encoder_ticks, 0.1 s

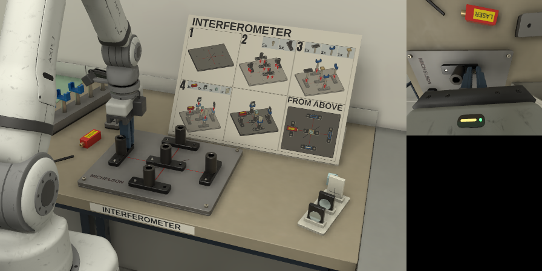R joints -1 27 121 0 32 90, 506 4 35, 0 0 -100, 100 1 0, 9. Torso joints 491. Base. Camera -489 -426 670, 84 21 -50, 25 -97 1
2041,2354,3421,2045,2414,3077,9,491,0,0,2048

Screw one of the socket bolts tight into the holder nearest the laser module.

2042,2352,3425,2050,2409,3436,0,491,0,0,2048
